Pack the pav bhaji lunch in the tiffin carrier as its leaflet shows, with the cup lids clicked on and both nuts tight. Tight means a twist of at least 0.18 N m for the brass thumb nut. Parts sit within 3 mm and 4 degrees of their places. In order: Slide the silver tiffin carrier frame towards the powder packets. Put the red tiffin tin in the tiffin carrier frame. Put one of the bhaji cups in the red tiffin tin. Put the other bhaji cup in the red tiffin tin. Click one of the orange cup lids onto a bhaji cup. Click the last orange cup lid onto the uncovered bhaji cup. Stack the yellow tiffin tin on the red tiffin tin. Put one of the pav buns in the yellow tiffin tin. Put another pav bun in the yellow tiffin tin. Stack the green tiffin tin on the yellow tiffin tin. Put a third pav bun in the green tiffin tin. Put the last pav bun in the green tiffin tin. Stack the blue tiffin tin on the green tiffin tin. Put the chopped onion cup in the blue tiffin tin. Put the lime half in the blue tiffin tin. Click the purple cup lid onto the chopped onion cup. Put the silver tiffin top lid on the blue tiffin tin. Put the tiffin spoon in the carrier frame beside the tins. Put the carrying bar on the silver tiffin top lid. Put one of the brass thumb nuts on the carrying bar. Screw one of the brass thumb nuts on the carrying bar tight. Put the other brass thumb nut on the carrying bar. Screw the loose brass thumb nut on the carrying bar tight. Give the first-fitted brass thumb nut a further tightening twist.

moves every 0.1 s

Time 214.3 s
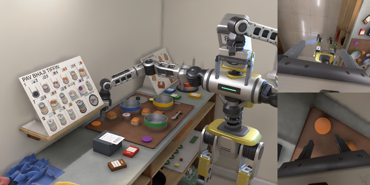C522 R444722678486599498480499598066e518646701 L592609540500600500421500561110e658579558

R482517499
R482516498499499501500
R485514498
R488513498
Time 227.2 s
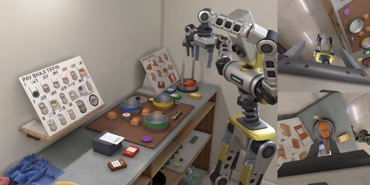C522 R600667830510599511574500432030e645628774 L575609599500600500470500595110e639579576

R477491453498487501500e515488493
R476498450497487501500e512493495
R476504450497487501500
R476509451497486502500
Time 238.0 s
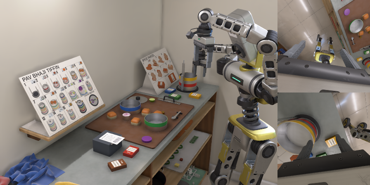C522 R616698810501600500571500430072e672639765 L575609599500600500470500595110e639579576

R501500492500496500500e506511497
R501500492500496500500e506514497
R500501492500494500500e503531498 Le501500500
R499501492500493500500e496559499
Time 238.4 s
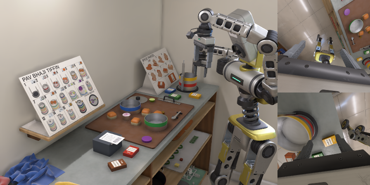C522 R617698806500600501577500436072e675647764 L575609599500600500470500595110e639579576

R501500493500495500500e486574497
R495500490500494499500e480557498
R477499484500482499500e484513506
R460498481500471499500e488477515
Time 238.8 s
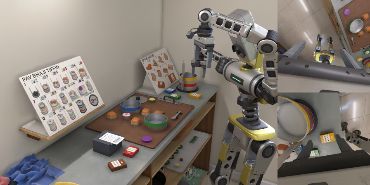C522 R612698802500600501585501448072e669668764 L575609599500600500470500595110e639579576

R454499481500467499500e485462519
R453499481500467499500e478462519
R452500481500467499500e472474517
R453500480500466500500e466487515
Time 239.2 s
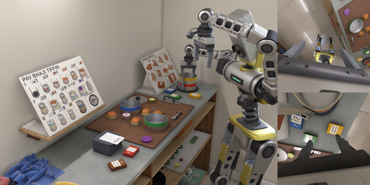C522 R592698793502600502600498496072e659653772 L575609599500600500470500595110e639579576

R455500479501467500500e465495512
R458501476501467500500
R461502473501467501500
R464504469501467501500
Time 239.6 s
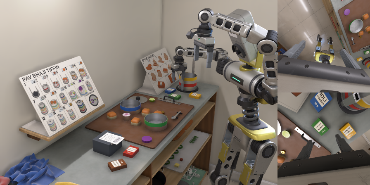C522 R571698781500600504585498552072e644651777 L575609599500600500470500595110e639579576

R468505465501467500500
R472507462500467500500e471500502
R475509459500467500500
R477510457501467501500
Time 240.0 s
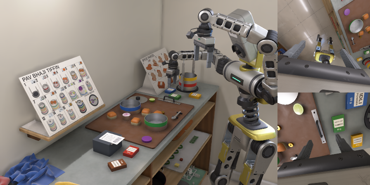C522 R558702763498600505548497587072e631650778 L575609599500600500470500595110e639579576

R478510456501467501500
R478510455500468501500
R479510455500468501500
R479510455500467501500
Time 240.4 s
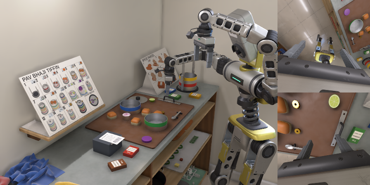C522 R549707743495600504500496600072e617647776 L575609599500600500470500595110e639579576

R478510455500467501500
R478510455500467501500
R478510455500467501500
R479510455500467501500
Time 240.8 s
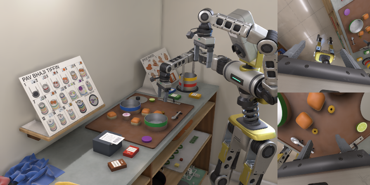C522 R539711723493600501450496587072e599647771 L575609599500600500470500595110e639579576

R479510455500468501500e461498479
R480508459500471501500e466498479
R485506468500477501500e475500482
R491504479499485501500e485501488
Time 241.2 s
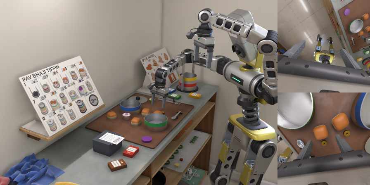C522 R532715708492600498422495562072e584646761 L575609599500600500470500595110e639579576

R496502491499493501500e493500495
hold
hold
hold
R502513499500502500500
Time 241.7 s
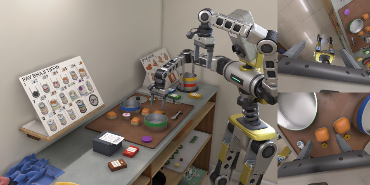C522 R531715706492600497418495557072e583646760 L575609599500600500470500595110e639579576

R503526497500503500500
R502528498
R501524499
R501517500
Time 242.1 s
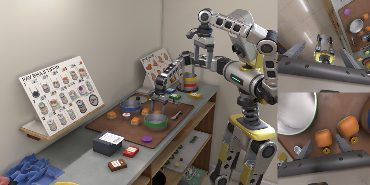C522 R532726705492600497420495559072e581649758 L575609599500600500470500595110e639579576

R500511500
R500505500
R500502500
hold
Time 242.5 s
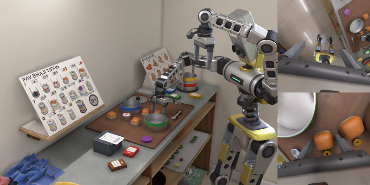C522 R532729705492600497420495559072e581650758 L575609599500600500470500595110e639579576

R500500500500500500476
hold
hold
hold
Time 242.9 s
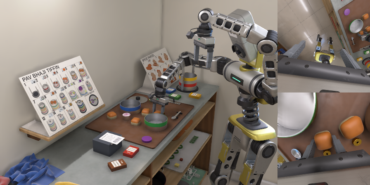C522 R532729705492600497420495559050e581650758 L575609599500600500470500595110e639579576

hold
hold
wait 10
R500485501
R501469502
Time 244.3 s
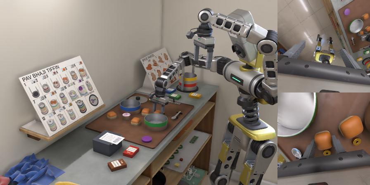C522 R532727705492600497420495559048e581650759 L575609599500600500470500595110e639579576

R504459507
R507456514
R512459524
R517466532500501500500
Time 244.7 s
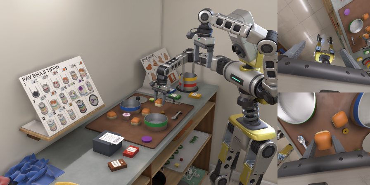C522 R534710710491600497420495559048e589646765 L575609599500600500470500595110e639579576

R519472537
R520475540
R521476541
R521476540501501499500
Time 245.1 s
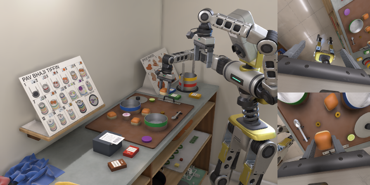C522 R543698726491600497420495560048e607646774 L575609599500600500470500595110e639579576

R520476540
R521477540e533509507
R521476541e531513505
R520476541500501500500e526510503
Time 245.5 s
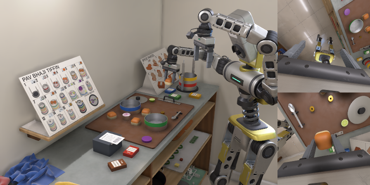C522 R552687744491600498421494561048e621650777 L575609599500600500470500595110e639579576

R520477541e524503502
R521477541e525496502
R521476540e523489501
R520476540500501499500e522485500 Le500498501
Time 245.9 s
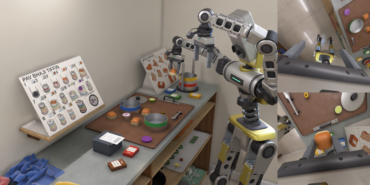C522 R563675765491600497421495561048e633649778 L575609599500600500470500595110e639579576

R520477541e522481499 Le501499500
R521479541e523477497
R522481542e521475496
R522484544501501500500e521474494
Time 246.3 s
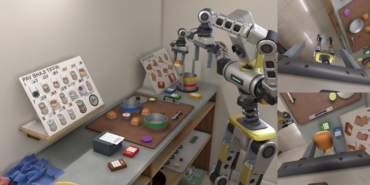C522 R572665783492600497422496562048e642639777 L575609599500600500470500595110e639579576

R522489545e520471492
R523493545e515471491
R523496545e509478493
R523498546501501500500
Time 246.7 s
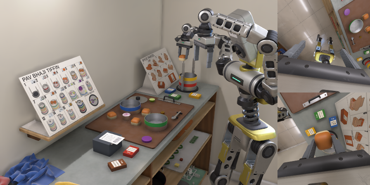C522 R582662803492600497422495563048e648627773 L575609599500600500470500595110e639579576

R523501546
R523503543500501500500
R518502534
R512502524
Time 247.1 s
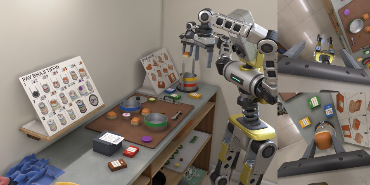C522 R591662820491600497423495564048e646627774 L575609599500600500470500595110e639579576

R506501512
hold
hold
hold
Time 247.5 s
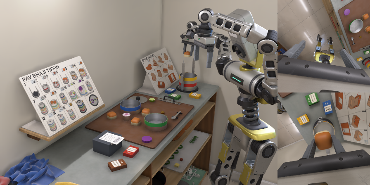C522 R594662825492600498423495564048e644627774 L575609599500600500470500595110e639579576

hold
R499501500
hold
R499500500
hold
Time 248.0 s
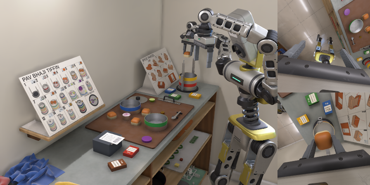C522 R593662825492600498423495564048e644627774 L575609599500600500470500595110e639579576

hold
R500514500
R500530500
R500538501
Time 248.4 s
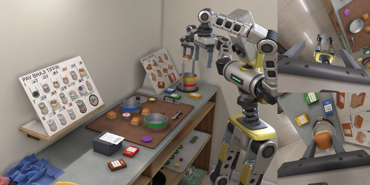C522 R593671825492600498423495564048e646630775 L575609599500600500470500595110e639579576

R500541501
R500542500
R501542500
R501542500
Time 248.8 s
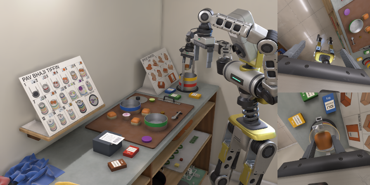C522 R593687825492600498423495564048e649637775 L575609599500600500470500595110e639579576

R500542500
R500541500
R500539500
R500532500
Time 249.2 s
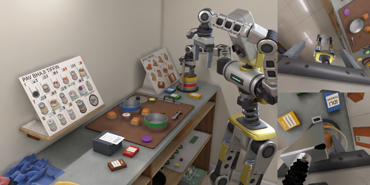C522 R593708825492600498423495564048e649643776 L575609599500600500470500595110e639579576

R500523500
R500515500
R500510500
R500505500
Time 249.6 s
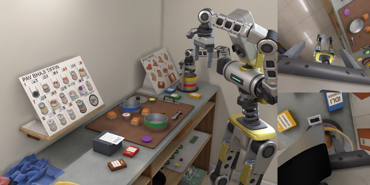C522 R593714825492600498423495564048e648646776 L575609599500600500470500595110e639579576

hold
R500500500
hold
R500500500500499500513
hold
R500500500500500500500
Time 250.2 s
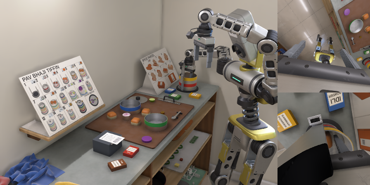C522 R593714825492600498423495563061e648646776 L575609599500600500470500595110e639579576

hold
hold
hold
R500484500
R500467500
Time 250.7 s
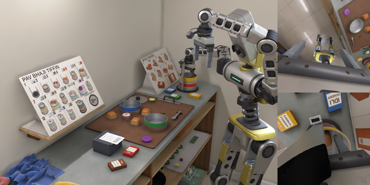C522 R593709825492600498423495563061e648645776 L575609599500600500470500595110e639579576

R501455500
R501449500
R500446500
R500446500
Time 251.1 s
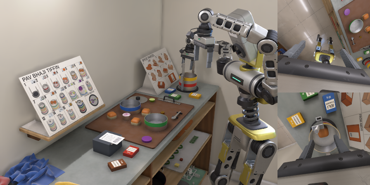C522 R593690825492600498423495563061e649638775 L575609599500600500470500595110e639579576

R498447497500501500500
R495449493500502500500
R486460481500505500500
R476474468499509500500
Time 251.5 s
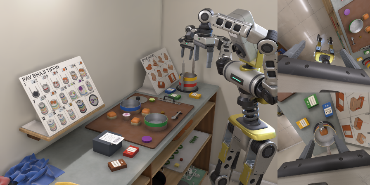C522 R589667819491600499427494568061e647631774 L575609599500600500470500595110e639579576

R470486461499511500500e498491498
R468495458500512500500
R468501457500512500500
R468505456499512500500
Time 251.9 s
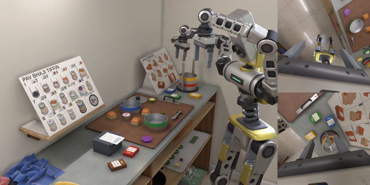C522 R577665803491600501438494579061e646628774 L575609599500600500470500595110e639579576

R468509457499513500500
R468512458499513500500
R469516459499512500500
R470520460500512501500
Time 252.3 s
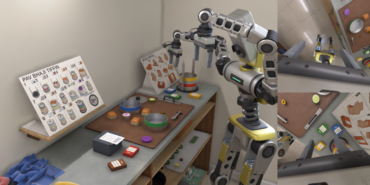C522 R563670784492600501455495589061e638628775 L575609599500600500470500595110e639579576

R471523461500513501500
R472524462499513500500
R471525462499512500500
R471525462500512500500
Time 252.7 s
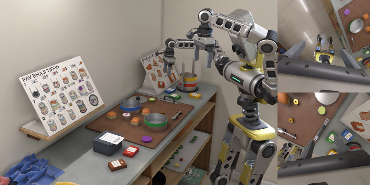C522 R548682764493600503475495597061e625632776 L575609599500600500470500595110e639579576

R472525462500512500500
R472525461500512501500
R471525462500513501500
R472525462500513500500
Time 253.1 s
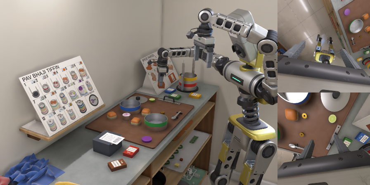C522 R536693747493600505494495600061e608643774 L575609599500600500470500595110e639579576

R472525462500512500500
R472525462500512500500
R472525462500512501500
R471525462500512501500
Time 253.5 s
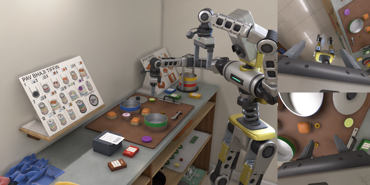C522 R523705730494600506513494599061e590657764 L575609599500600500470500595110e639579576

R472525462500512500500e468522469
R473524463500511500500e470515468
R478518470500509501500e478512473
R485513479500507501500
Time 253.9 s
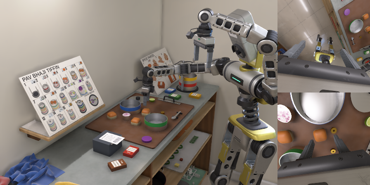C522 R513713717495600507527494596061e577665750 L575609599500600500470500595110e639579576

R492507490
hold
hold
hold
